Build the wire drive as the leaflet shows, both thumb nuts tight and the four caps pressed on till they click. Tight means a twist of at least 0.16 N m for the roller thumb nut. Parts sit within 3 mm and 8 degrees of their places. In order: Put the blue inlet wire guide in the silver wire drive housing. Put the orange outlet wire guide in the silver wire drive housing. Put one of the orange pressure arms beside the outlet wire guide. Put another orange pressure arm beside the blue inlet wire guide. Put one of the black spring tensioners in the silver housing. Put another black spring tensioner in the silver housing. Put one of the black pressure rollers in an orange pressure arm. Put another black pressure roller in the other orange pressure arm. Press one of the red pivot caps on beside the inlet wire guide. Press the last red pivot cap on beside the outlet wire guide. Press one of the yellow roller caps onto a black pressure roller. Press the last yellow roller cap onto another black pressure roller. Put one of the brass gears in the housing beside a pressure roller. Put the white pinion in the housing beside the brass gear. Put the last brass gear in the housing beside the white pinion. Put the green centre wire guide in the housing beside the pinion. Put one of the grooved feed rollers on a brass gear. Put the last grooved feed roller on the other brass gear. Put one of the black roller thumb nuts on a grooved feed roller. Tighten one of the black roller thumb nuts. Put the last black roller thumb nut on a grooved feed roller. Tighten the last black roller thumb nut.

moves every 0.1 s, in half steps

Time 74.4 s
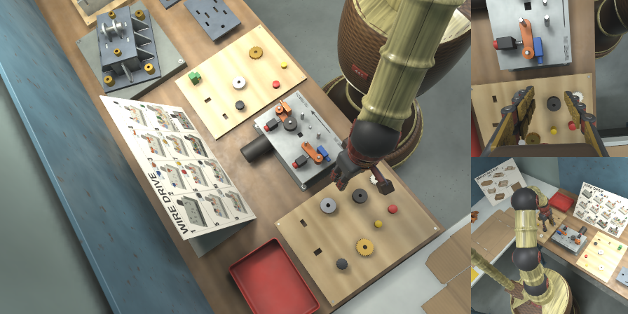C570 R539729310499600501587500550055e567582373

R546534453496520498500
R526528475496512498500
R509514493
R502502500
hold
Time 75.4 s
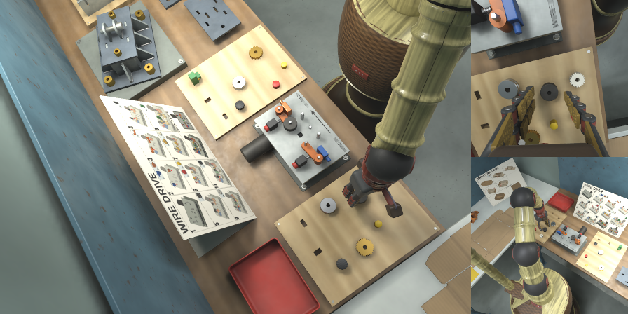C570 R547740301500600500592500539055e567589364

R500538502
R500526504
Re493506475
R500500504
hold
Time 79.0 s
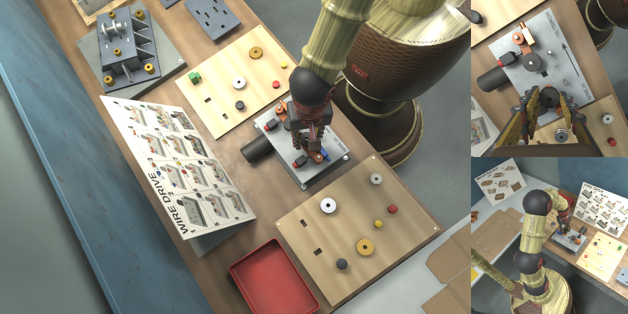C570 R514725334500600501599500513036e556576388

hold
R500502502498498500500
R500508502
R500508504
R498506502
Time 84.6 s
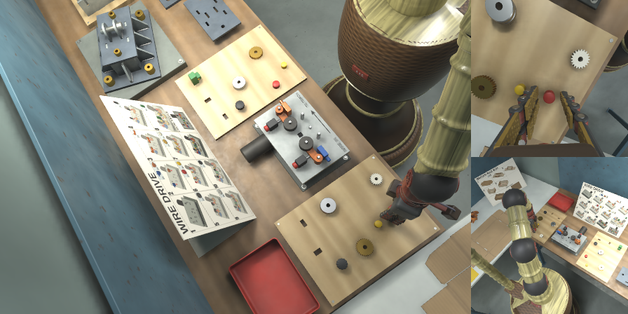C570 R567747292500600500548500588040e577594356

hold
hold
Re501498488
hold
hold
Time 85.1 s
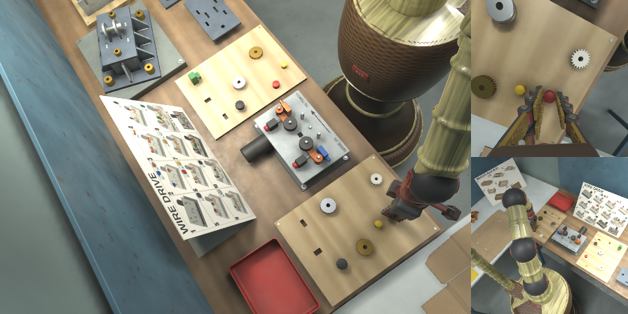C570 R567747292500600500548500588022e577594355

hold
hold
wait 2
R500496502500500500490
hold
hold
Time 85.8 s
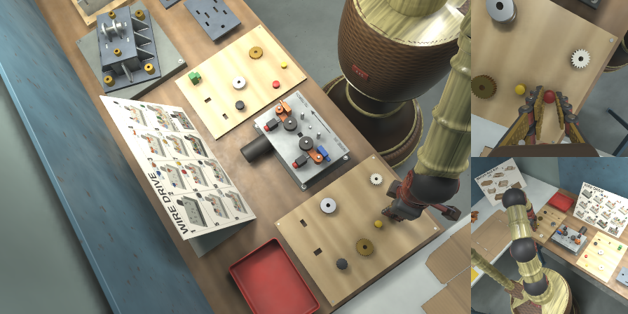C570 R567747292500600500548499588020e577594355

hold
hold
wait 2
R498484504
R495468507498496500500
R482450516498486500500
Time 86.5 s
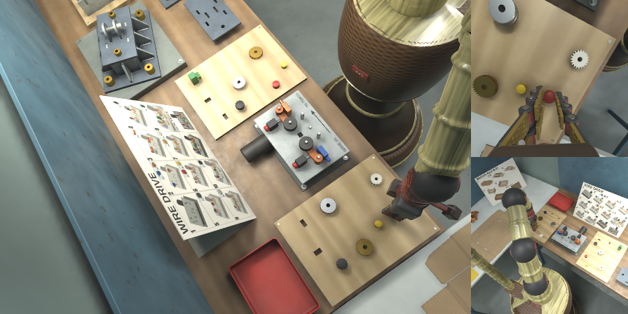C570 R566744292500600500547500588020e577592357

R467440527500476500500
R451448537502468500500
R446462540502464500500
R444474544502462502500
R444474542500462502500
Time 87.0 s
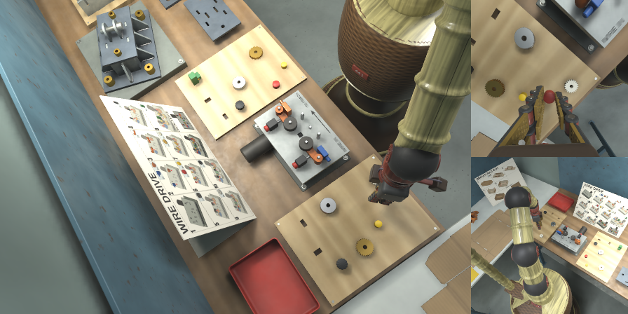C570 R555734300501600500521500598020e572584367

R444472544500460502500
R444472544500460500500
R442474544500462500500
R442474542500462502500
R444474542502462502500
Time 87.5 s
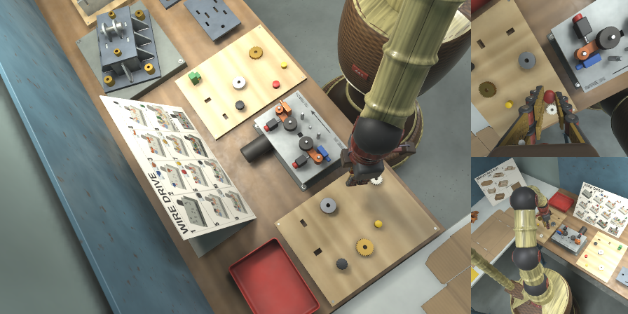C570 R540728311501600499486501599020e566579376

R444472544502460502500
R444472544500460502500
R444474542500462502500
R448484539500464502500
R453496537502468500500
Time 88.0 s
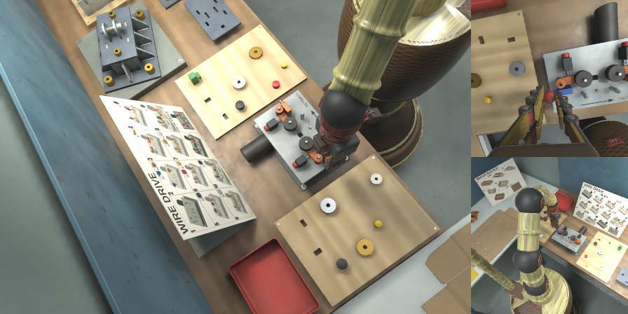C570 R526722321500600499454501589020e562576383

R469510527502478500500
R483518514500488502500
R497514506
R500504504
R500496504500500500500
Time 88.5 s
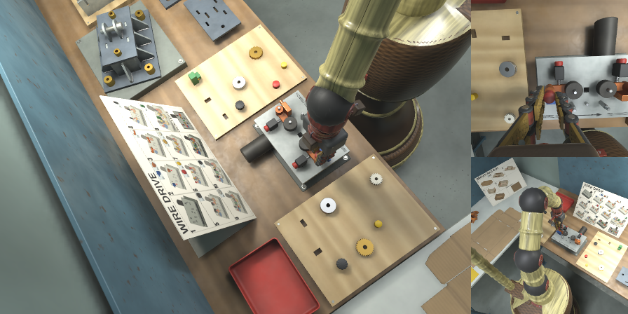C570 R521725324500600500444500583020e559577383

hold
hold
R500502502
R500506502
R500508502
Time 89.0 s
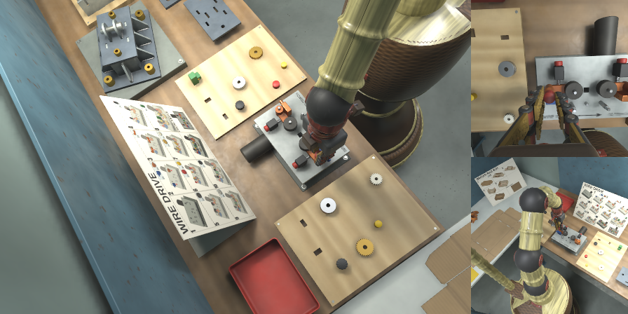C570 R521726324500600500444500583020e559578383

R500504502
R500504504
R500504504
R500506504
R500508502
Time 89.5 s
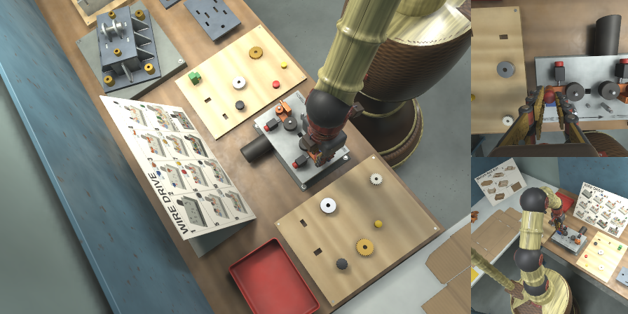C570 R521728324500600500444500583020e558579382

R500510502
R500510504
R500512504
R500516504
hold
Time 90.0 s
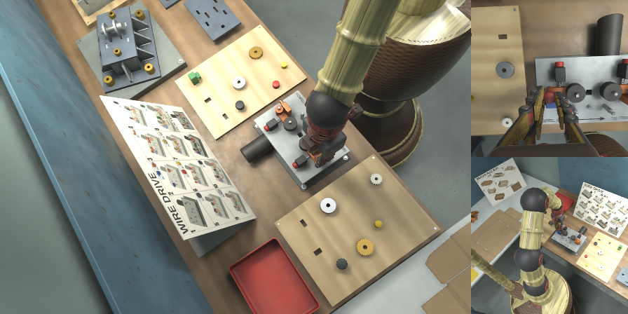C570 R521729324500600500444500583020e557580380

hold
R500506504
R500498504
R500492504
R500490504
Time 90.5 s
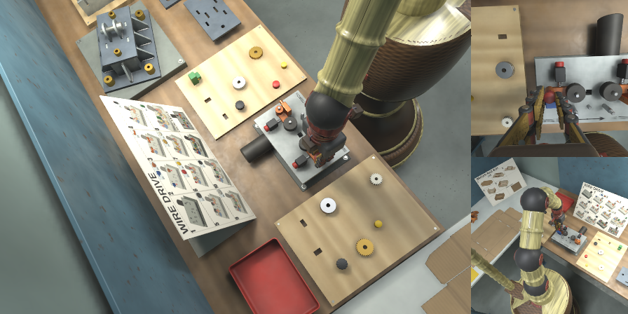C570 R521729324500600500444500583019e557580381

hold
hold
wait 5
R500490504500500500510
R500490504500500500508
hold
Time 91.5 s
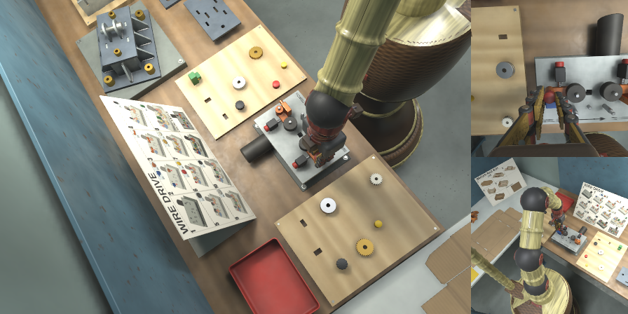C570 R521729324500600500444500583019e558579381

hold
hold
hold
hold
hold
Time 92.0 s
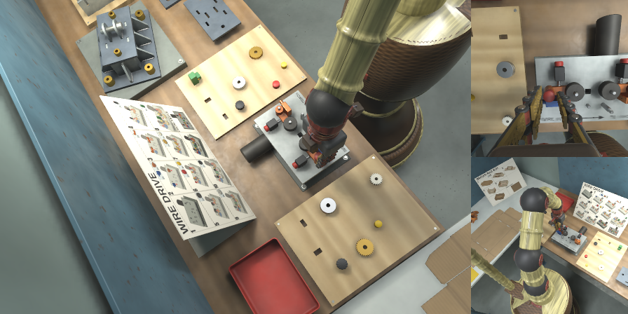C570 R521728324500600500444500583028e558579382

R500498502
hold
hold
R500486504
R501474506500500500512
R496452517
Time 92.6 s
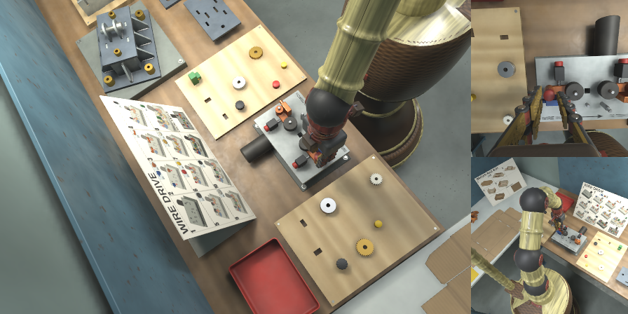C570 R521726324500600500444500583028e559578383

R487442533
R474456565
R463482594
R457502611
R455506611
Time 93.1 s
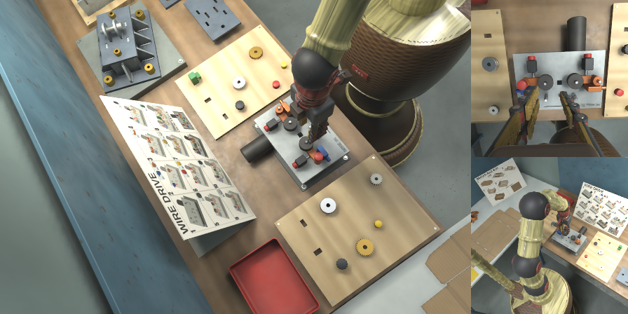C570 R514719341500600499444501583040e560572396

R455508611
R457508613
R457508613
R457508613
R455512611
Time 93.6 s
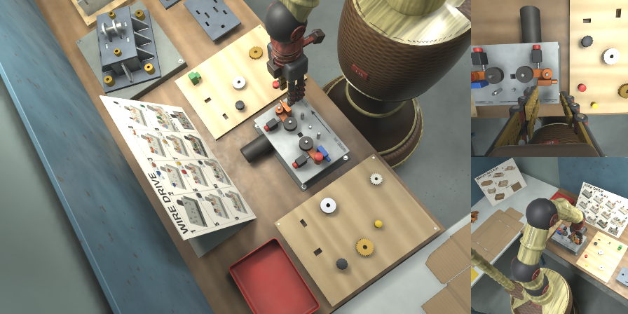C570 R504721366501600499444501583040e556570407

R459522607
R466546586
R476564563
R487562533
R495544515
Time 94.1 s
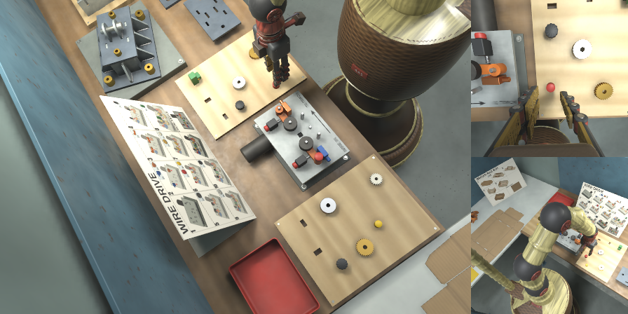C570 R495733388501600499444501583040e546575411

R502520504
hold
Re487500491
hold
R500500500
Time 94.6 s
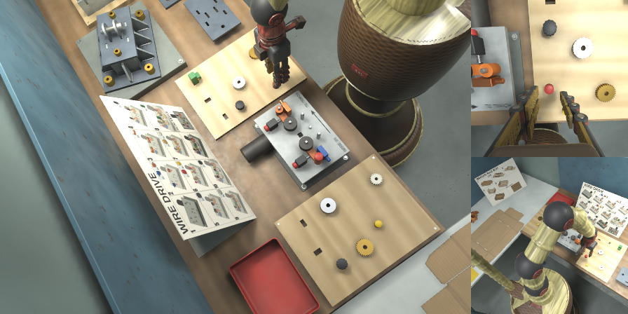C570 R495736388500600500444500583040e543576410

hold
R500506500
R502518502
R502536502
R502544500
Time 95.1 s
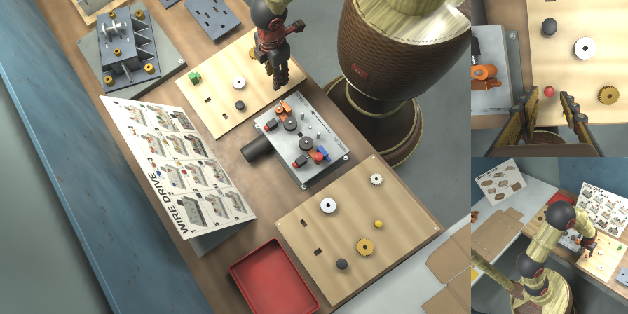C570 R495740388500600500444500583040e540579408

R504540500
R502524500
R502510502
hold
hold
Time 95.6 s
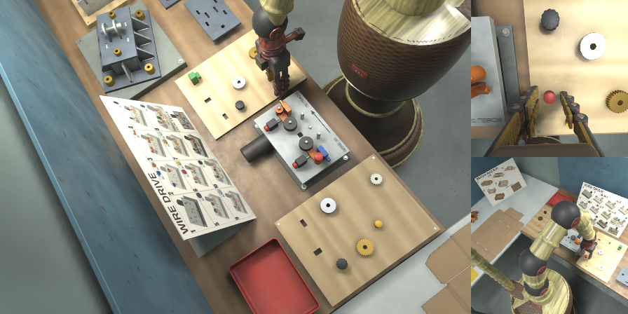C570 R495747388500600500444500583040e536583406

R502496502500500500472
hold
hold
hold
hold
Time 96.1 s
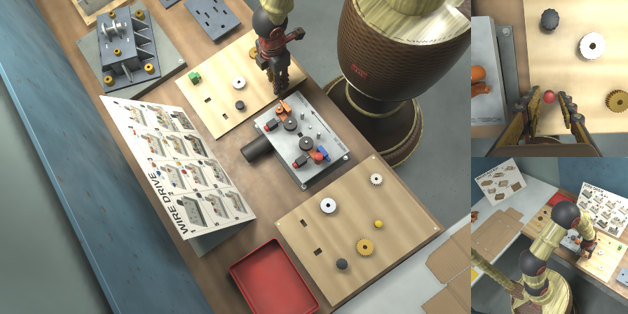C570 R495747388500600500444500583029e536583406

hold
hold
hold
hold
hold
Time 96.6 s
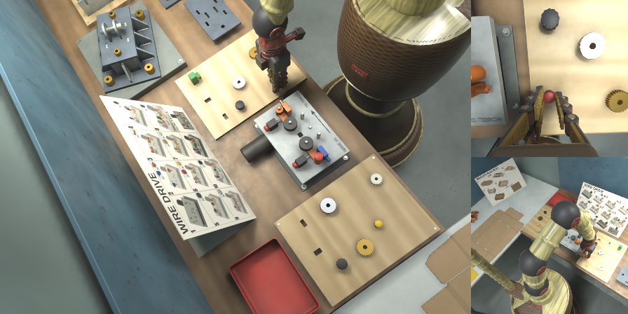C570 R495747388500600500444500583020e536583406

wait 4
R502498500
hold
hold
hold
R502484500
R502468500
R502440498
R503420494
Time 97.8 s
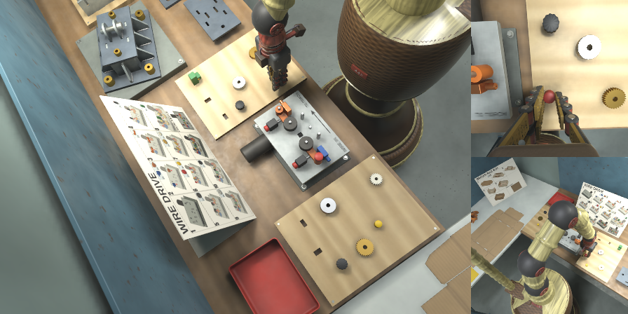C570 R495741387500600500444500583020e540579408

R503408474
R505414449
R504432421
R504456403
R506480401
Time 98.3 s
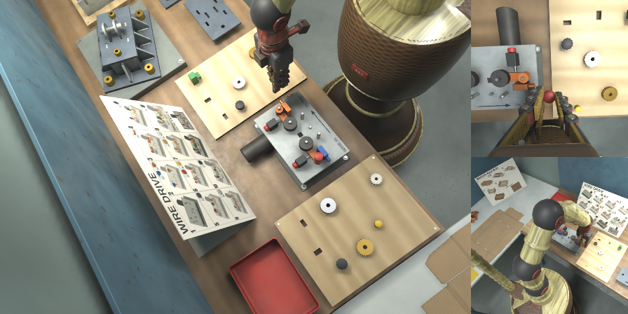C570 R496723373500600501444499583020e552572407

R505494413
R507510445
R504518478
R502514496
R500504502
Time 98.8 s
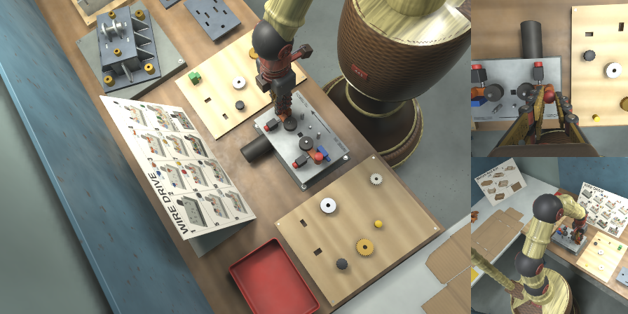C570 R497725360500600500444500583020e550574400

hold
hold
R500504502
R500508502
R500508502
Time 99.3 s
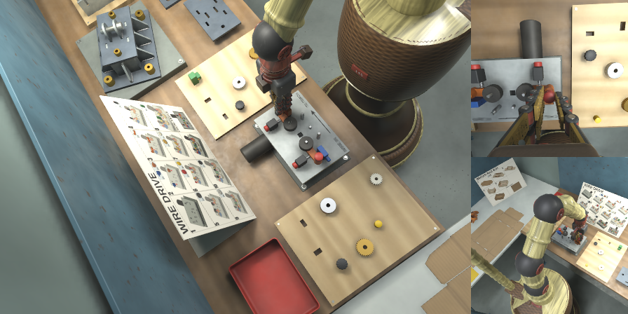C570 R497726360500600500444500583020e549575400

R500504502
R502504502
R502504502
R500506502
R500508502
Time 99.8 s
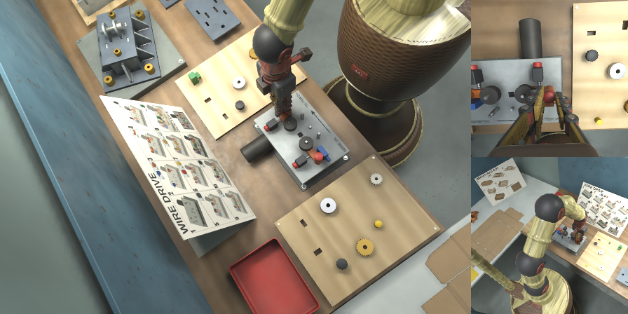C570 R497728360500600500444500583020e548576399

R500510502
R502510502
R502514502
R500518502
hold
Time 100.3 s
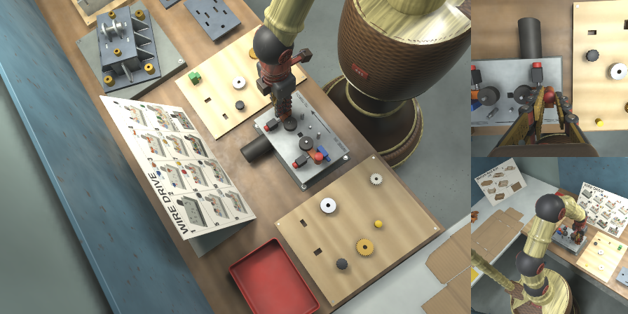C570 R497729360500600500444500583020e547577398

hold
R502506502
R502498502
R502492502
R502490502
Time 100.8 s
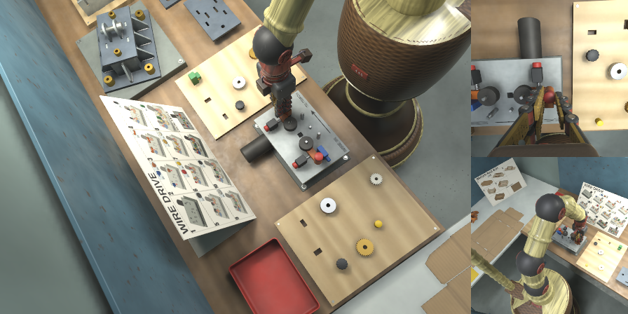C570 R497729360500600500444500583020e547576398

hold
hold
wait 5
R500490502500500500510
R500490502500500500508
hold
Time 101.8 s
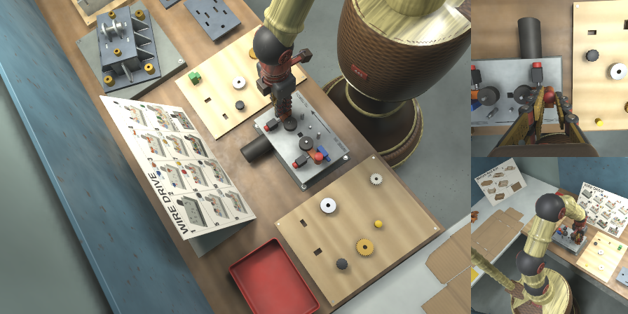C570 R497729360500600500444500583021e548576399

hold
hold
hold
hold
R502498502
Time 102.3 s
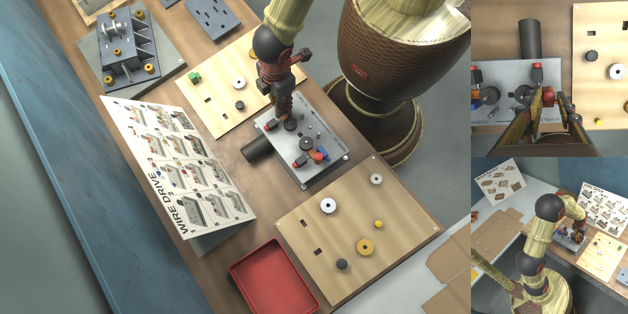C570 R497728360500600500444500583028e548576399

hold
hold
hold
R500488502
R500476504500500500508
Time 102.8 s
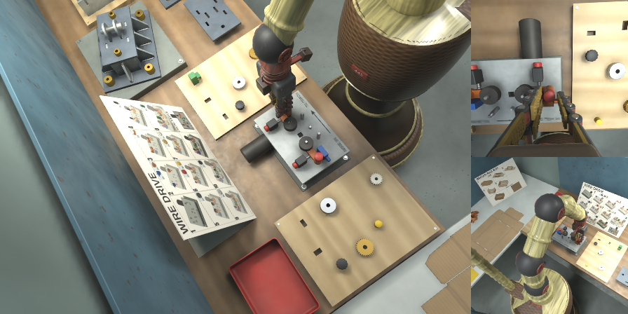C570 R497727360500600500444500583028e548576399

R501458512
R505452528
R508472558500502500500
R511502587
R512526601500502498500
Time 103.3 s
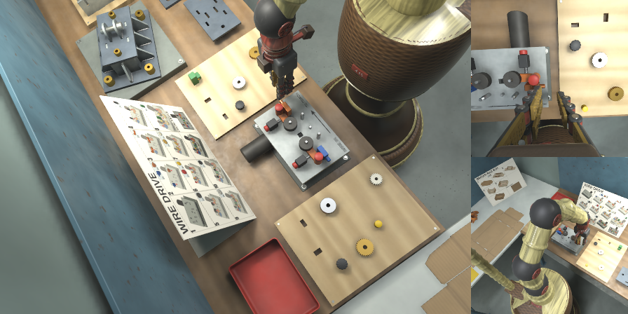C570 R498722373500600500445500583028e554571407

R510534603500502500500
R510536603502504500500
R514536603
R511534593
R512534583502502502500
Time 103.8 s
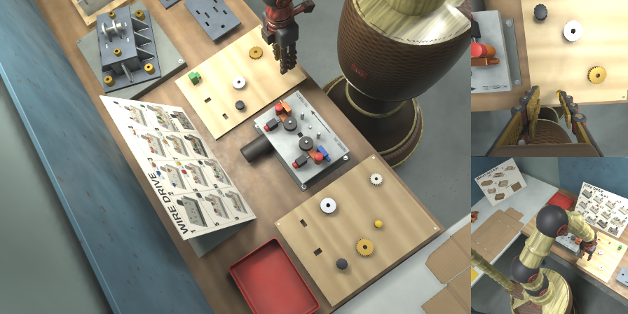C570 R501731396501600499447501584036e551572415

R508528558
R505524532
R501512510
hold
R502496500
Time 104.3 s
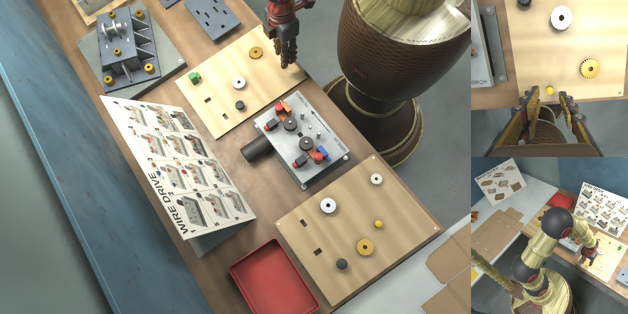C570 R501736404500600500447500585036e548574417

R504496502500500500500
hold
hold
R500510502
R500522502
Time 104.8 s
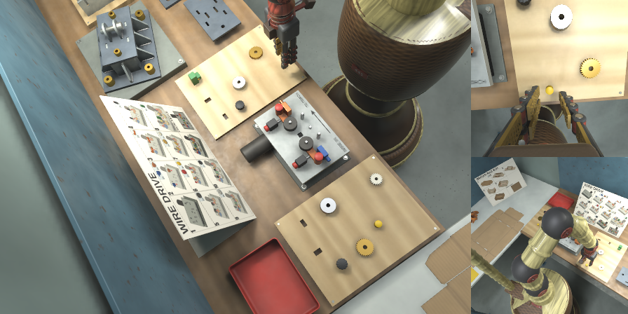C570 R501738404500600500447500585036e547574417

R502538502
R502546500
R504540502
R502526502
R502510502
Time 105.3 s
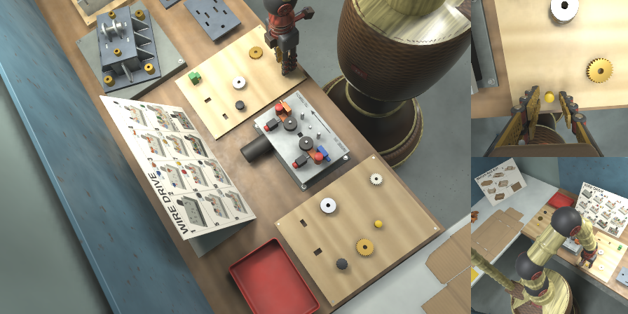C570 R501747404501600500447500585036e539580415

hold
hold
R502496500500500500473
hold
hold
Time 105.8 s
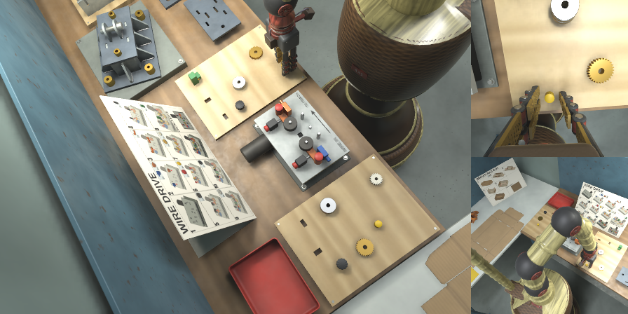C570 R502747404501600500447500585036e538581415

hold
hold
hold
hold
hold
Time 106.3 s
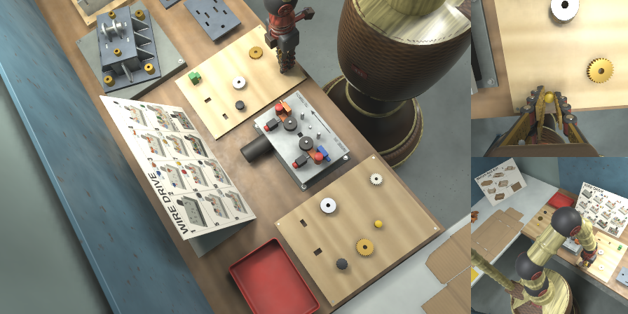C570 R502747404501600500447500585016e539581415

hold
hold
hold
hold
R502484502
R502468500
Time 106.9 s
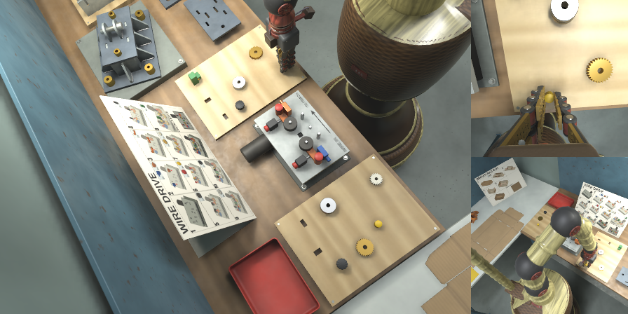C570 R502745404500600500447500585016e539580415

R501440494
R502418484
R504412459
R505420433500498498500
R505442407
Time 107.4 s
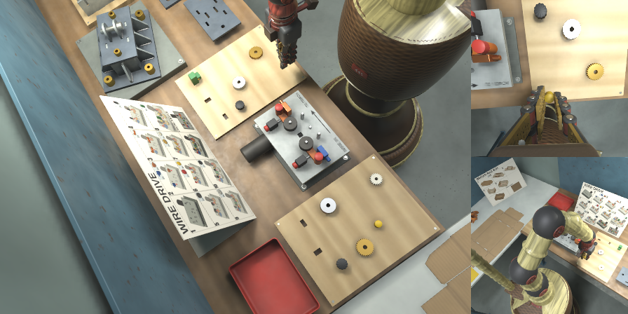C570 R502727394500600501447500585016e554571416

R503462393
R505478389498498498500
R505484389498496500500
R507486389
R507486389496498500500
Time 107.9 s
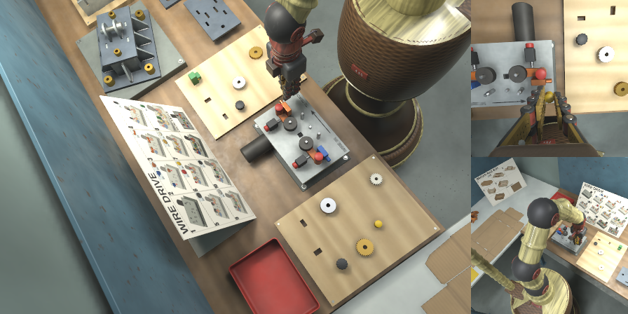C570 R503722366500600502445499584016e556571406

R505494395
R503504409496498498500
R502518441498498498500
R501524474
R502518496
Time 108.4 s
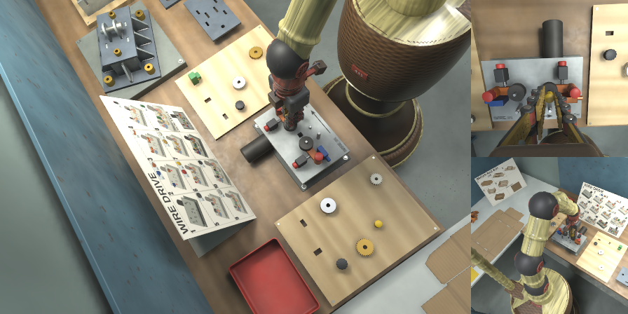C570 R504726349501600501444500583016e552575395

hold
hold
hold
hold
hold
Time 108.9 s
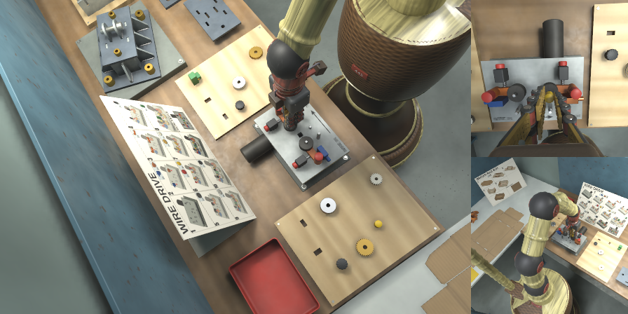C570 R504726349500600500444500583016e552575395

R498498502
hold
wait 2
R500502504
R500508504
R500508502
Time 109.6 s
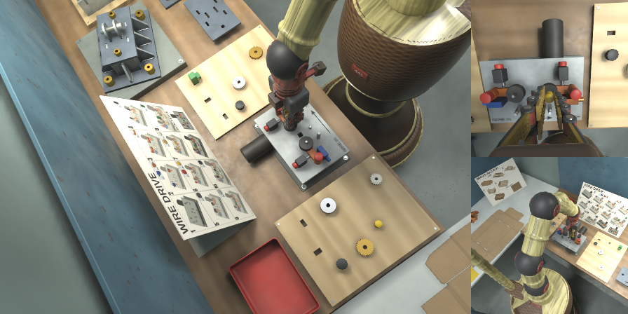C570 R504727349501600500444500583016e551576395

R500504502
R500502502
R502504504
R500508502
R500512502
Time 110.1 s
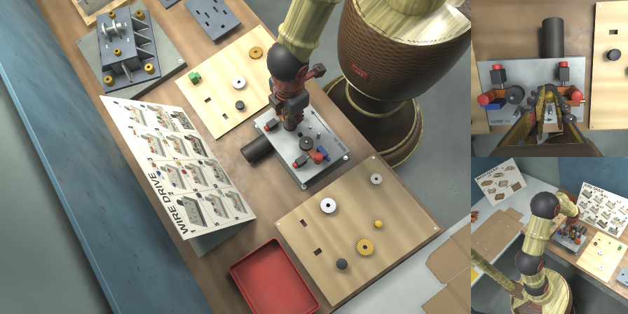C570 R504729349500600500444500583016e550577394

R500510502
R500510504
R500514504
R500518504
R500518502
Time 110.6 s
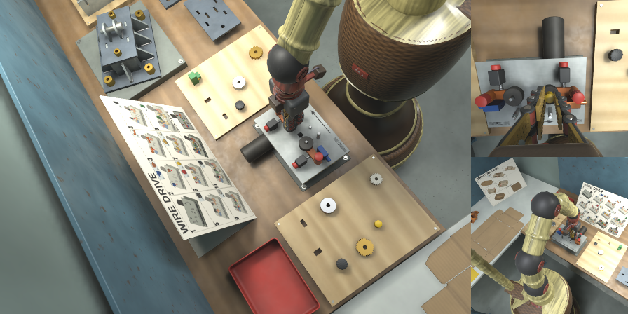C570 R504730349500600500444500583016e549577393

hold
hold
R500506504
R500496504
R502492504
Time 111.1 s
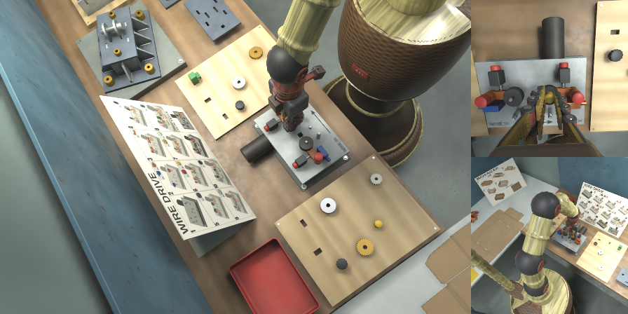C570 R504730349500600500444500583016e549578393

R502488504
hold
R502490504
hold
hold
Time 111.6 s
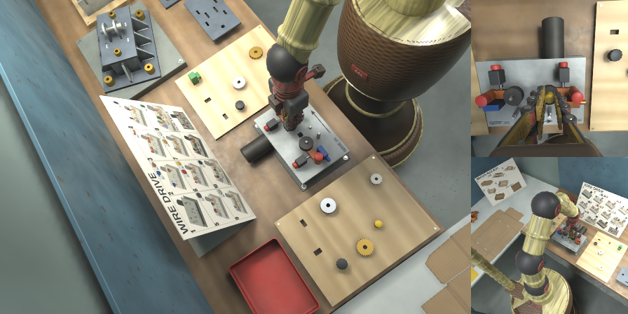C570 R504730349501600500444500583016e550577394

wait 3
R500492502500500500510
R500492502500500500508
hold
hold
R502492502
hold
